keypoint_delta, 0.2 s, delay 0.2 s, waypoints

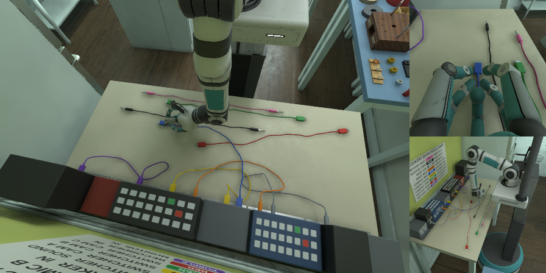R -192 695 391, -80 57 20, 59 66 47, 25, tips 0 -28 146, 27 -9 147, 7 10 146, 12 -17 93, -11 -4 147. Base. Camera 735, -6 91 41, 100 7 0

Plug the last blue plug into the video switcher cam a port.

R475522505497496501503502505t500500500i500500499m500501500r500500500l499500499 B500500500
